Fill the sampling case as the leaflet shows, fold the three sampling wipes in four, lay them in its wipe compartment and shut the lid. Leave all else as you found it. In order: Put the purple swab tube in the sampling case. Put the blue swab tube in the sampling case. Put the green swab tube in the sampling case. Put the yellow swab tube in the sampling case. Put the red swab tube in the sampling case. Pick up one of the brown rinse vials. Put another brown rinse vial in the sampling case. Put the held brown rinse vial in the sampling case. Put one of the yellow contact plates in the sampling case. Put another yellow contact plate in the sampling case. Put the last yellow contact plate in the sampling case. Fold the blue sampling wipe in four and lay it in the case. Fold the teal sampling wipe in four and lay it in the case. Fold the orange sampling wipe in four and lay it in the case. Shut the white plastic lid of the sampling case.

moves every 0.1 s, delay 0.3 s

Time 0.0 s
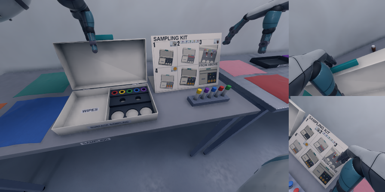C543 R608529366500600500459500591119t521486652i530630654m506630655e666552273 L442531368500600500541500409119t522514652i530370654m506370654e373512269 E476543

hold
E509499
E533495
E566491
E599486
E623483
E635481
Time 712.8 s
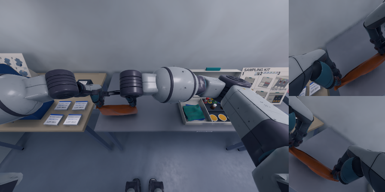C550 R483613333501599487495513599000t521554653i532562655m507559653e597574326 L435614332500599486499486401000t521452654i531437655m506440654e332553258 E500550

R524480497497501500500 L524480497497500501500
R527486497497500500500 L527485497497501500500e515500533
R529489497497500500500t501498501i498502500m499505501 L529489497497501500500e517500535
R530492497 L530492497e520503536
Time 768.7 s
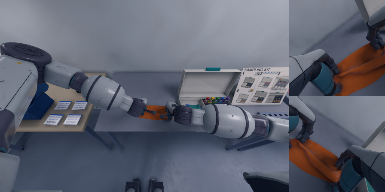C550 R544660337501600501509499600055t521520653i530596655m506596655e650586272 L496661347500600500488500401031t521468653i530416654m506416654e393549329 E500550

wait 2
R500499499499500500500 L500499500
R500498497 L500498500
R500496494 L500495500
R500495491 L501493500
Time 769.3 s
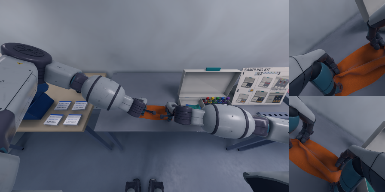C550 R544660337501600500509500600056t521520653i530596655m506596655e650586273 L496662347500600500488500401031t521468653i530416654m506416654e393549329 E500550

R500493490499500501500 L501491501
R500491490 L502490502
R499489490 L503492505e502492501
R500488492500499500500 L504496508e504494502
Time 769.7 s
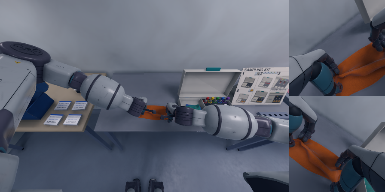C550 R544658334500600500509500600056t521520653i530596655m506596655e651585271 L497659347500600501488501401031t521468653i530416654m506416654e392548329 E500550

R501487496500496500500 L504499511e504497502
R503487499500493500500 L504501512e504499502
R504486502500490500500 L504503510e504501502
R505487504500488500500 L503506507e504503502
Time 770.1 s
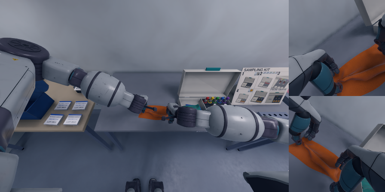C550 R544653331500600500506500600056t521520653i530596655m506596655e653582270 L498657350500600500488500401031t521468653i530416654m506416654e394546330 E500550

R505489505499488500500 L502508503e503505502
R504490505499490501500 L501507501e502505501
R502493503500494501500 L500506500e501504500
R502496501500496500500 L500503500
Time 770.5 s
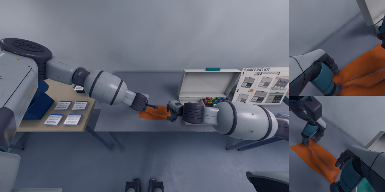C550 R546647332500600499490501599056t521520653i530596655m506596655e657575267 L499659354500600500488500401031t521468653i530416654m506416654e396547330 E500550

R501499500500498500500 L500502500
hold
R500500501
hold
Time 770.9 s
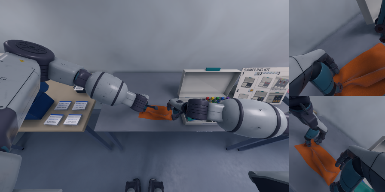C550 R547645333500600499482501598056t521520653i530596655m506596655e658572265 L500661354500600500488500401031t521468653i530416654m506416654e396548331 E500550

R500500500
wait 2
L500500499
L500501498
L500502498
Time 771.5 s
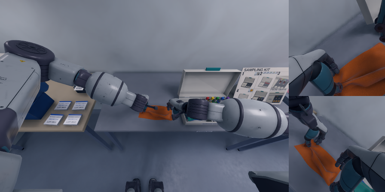C550 R547645333500600499483501598056t521520653i530596655m506596655e658572265 L500661354500600500488500401031t521468653i530416654m506416654e396548331 E500550

L499502499
hold
L500501500
L500502500
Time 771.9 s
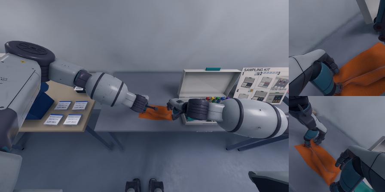C550 R547645333500600499483501599056t521520653i530596655m506596655e658572265 L499661353500600500488500401031t521468653i530416654m506416654e396549330 E500550

L500502500
L500502500
hold
hold
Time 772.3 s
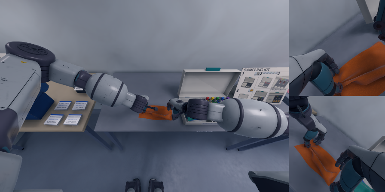C550 R547645333500600499483501599056t521520653i530596655m506596655e658572265 L499662353500600500488500401031t521468653i530416654m506416654e396549330 E500550

L500501500
hold
L500501500
hold
Lt500501501
hold
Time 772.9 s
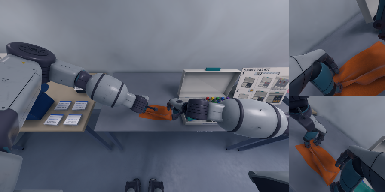C550 R547645333500600499483501599056t521520653i530596655m506596655e658572265 L499662353500600500488500401032t521469654i530416654m506416654e396550330 E500550

hold
Lt500503500i500497500m500498500
L500501499
L500501498i500498500
L500501497t500505499i500497500m500496500
L499501497t500504500i500499500m500498500
L499502497t500507500i500495500m500495500
L500501497t501504500i500498500m500498500
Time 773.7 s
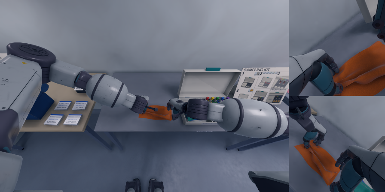C550 R547645333500600499483501599056t521520653i530596655m506596655e658572265 L499663352500600500488500401037t521471653i530413654m506413654e396550330 E500550

L500501497t501508500i500495500m500495500
L500502497t501505500i500498500m500498500
L500501497t500507500i500495500m500495500
L500501496t500505500i500498500m500498500
